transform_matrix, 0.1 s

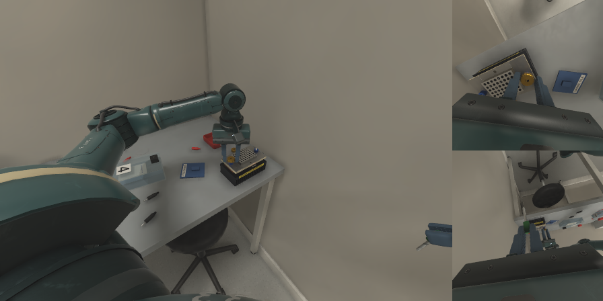R 409 -147 190, 21 67 -71, -95 32 2, 10. L 473 299 93, 1 0 -100, -55 83 0, 31. Base. Head 36 37. Camera 100 51 459, 65 47 -60, 58 -81 0
right matrix: -0.238 -0.948 0.210 0.409 -0.673 0.317 0.669 -0.147 -0.701 0.018 -0.713 0.190; gripper: 0.010
left matrix: -0.833 -0.553 0.008 0.473 -0.553 0.833 0.000 0.299 -0.006 -0.005 -1.000 0.093; gripper: 0.031
base: 0.000 0.000 0.000
head: 0.623 0.643

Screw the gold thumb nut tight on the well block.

right matrix: -0.238 -0.948 0.210 0.409 -0.673 0.317 0.669 -0.147 -0.701 0.017 -0.713 0.190; gripper: 0.000
left matrix: -0.431 -0.902 0.008 0.473 -0.902 0.431 -0.003 0.299 -0.001 -0.008 -1.000 0.093
